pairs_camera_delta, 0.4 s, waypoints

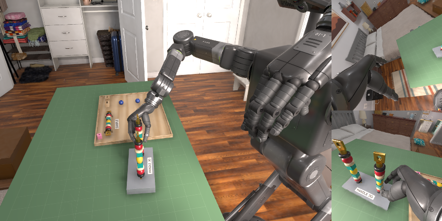R -98 108 900, 8 100 1, -99 9 -14, 11, tips 17 29 125, 16 64 125, 6 45 63, -10 42 56, -22 41 51. L 181 10 385, 1 86 51, 90 -22 36, 96, tips 15 12 123, 21 -106 124, 4 -106 125, -13 -107 122, -28 -104 102. Base. Camera 643, 0 -86 -51

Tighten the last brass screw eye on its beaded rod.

R: position x=+13 y=-64 z=+33 rotation rx=+0.0 ry=+2.6 rz=+1.5 grip=+10 thumb thumb_x=-2 thumb_y=-7 thumb_z=+0 index index_x=-1 index_y=+8 index_z=+0 middle middle_x=+0 middle_y=-2 middle_z=+9 ring ring_x=+0 ring_y=-2 ring_z=+8 little little_x=+0 little_y=-1 little_z=+4 | L: position x=+0 y=-1 z=+0 | base forward=+0 left=+0 turn_left=+0.0
